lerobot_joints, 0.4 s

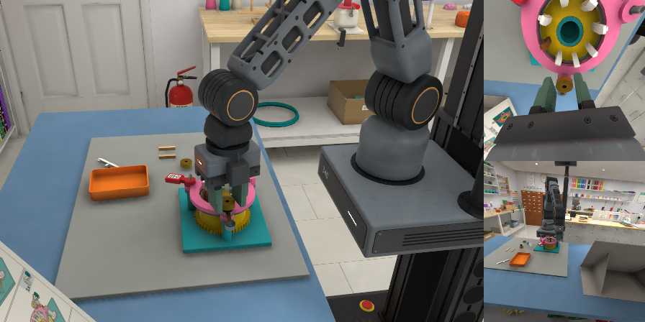R joints -24 20 112 0 48 96, 439 164 111, 0 0 -100, -95 -31 1, 33. Torso joints 510. Base. Camera 529 799 573, -15 -84 -52, -99 16 3
{"j1.pos": -23.5, "j2.pos": 19.6, "j3.pos": 112.2, "j4.pos": -0.2, "j5.pos": 48.5, "j6.pos": 95.8, "grip.pos": 35, "t1.pos": 509.7, "forward.pos": 0.0, "left.pos": 0.0, "turn_left.pos": 0.0}

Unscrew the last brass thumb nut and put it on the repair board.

{"j1.pos": -23.5, "j2.pos": 19.6, "j3.pos": 112.2, "j4.pos": 0.0, "j5.pos": 48.5, "j6.pos": 114.7, "grip.pos": 0, "t1.pos": 509.7, "forward.pos": 0.0, "left.pos": 0.0, "turn_left.pos": 0.0}
